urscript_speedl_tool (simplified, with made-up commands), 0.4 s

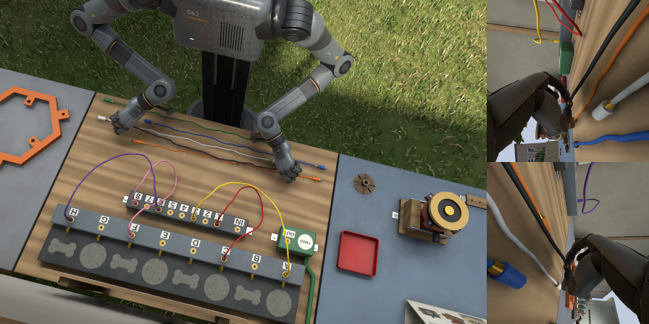R -349 1196 618, -73 66 17, -39 -19 -90, 1, tips 16 33 107, 25 57 109, 6 44 65, -13 41 57. L 298 1202 447, 73 67 -17, 3 22 98, 1, tips 17 -33 107, 25 -57 109, 6 -44 65, -13 -41 58. Base. Camera 1236, 8 92 37, 100 -9 0

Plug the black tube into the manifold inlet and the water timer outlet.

right: speedl(in_tool([-0.049, 0.062, -0.187, 0.14, 0.53, -0.17]), a=5)
right: rq_move(255)
right: set_thumb([0.005, 0.020, -0.011])
right: set_index([0.000, -0.018, -0.013])
right: set_middle([0.000, 0.001, -0.002])
right: set_ring([0.000, 0.004, -0.001])
left: speedl(in_tool([-0.073, 0.017, -0.078, -0.11, 0.39, 0.04]), a=5)
left: rq_move(255)
left: set_thumb([0.001, -0.016, -0.008])
left: set_index([-0.003, 0.014, -0.011])
left: set_middle([0.000, -0.003, -0.001])
left: set_ring([0.000, -0.003, -0.002])
set_base([0.000, 0.000, 0.000])
